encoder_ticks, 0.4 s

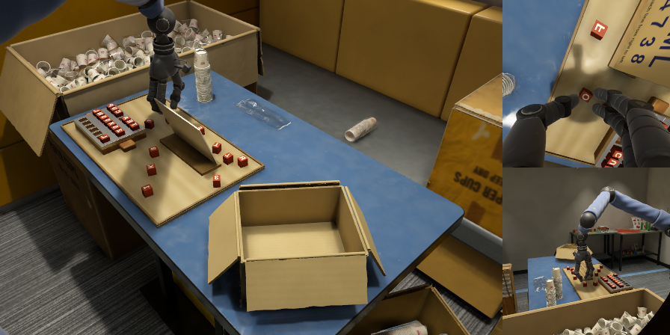R joints -33 123 13 95 -64 27 -47, 672 -679 817, -4 3 -100, -95 32 5, 23, tips 0 -23 176, 15 22 178, -15 22 178. Torso joints 484. Base. Camera -432 -1117 1492, 77 13 -62, 16 -99 0
1669,3453,2195,3132,1321,2358,1517,23,0,-23,176,15,22,178,-15,22,178,484,0,0,2048

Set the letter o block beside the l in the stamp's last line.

1680,3434,2200,3146,1318,2326,1602,23,0,-24,177,15,22,178,-15,22,178,484,0,0,2048
